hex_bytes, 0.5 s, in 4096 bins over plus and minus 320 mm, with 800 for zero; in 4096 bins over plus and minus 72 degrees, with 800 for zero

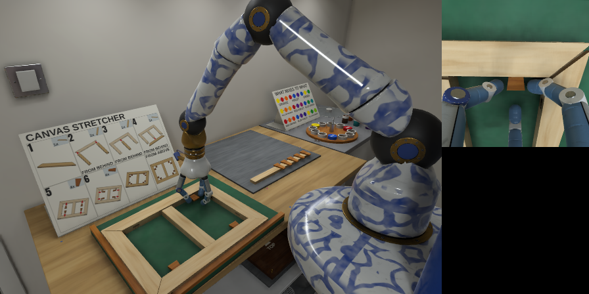R -84 490 692, 0 100 1, 97 0 26, 37, tips 0 -27 147, 23 14 147, -23 13 146. Base. Camera 1325, -1 42 91, 100 2 0

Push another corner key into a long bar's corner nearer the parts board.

7FB7F87488038027B47E88007B28018408228007BD8277FF800800800
